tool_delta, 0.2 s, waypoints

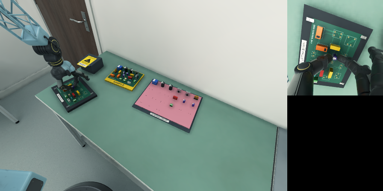R -430 631 630, 4 100 7, 55 -8 83, 12, tips 0 -19 175, 30 98 176, 0 16 178, -30 95 176. Camera 674, 1 75 66, 100 -1 0

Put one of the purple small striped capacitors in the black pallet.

R499503482500500501508t500496500i500504498m500503500r500504498
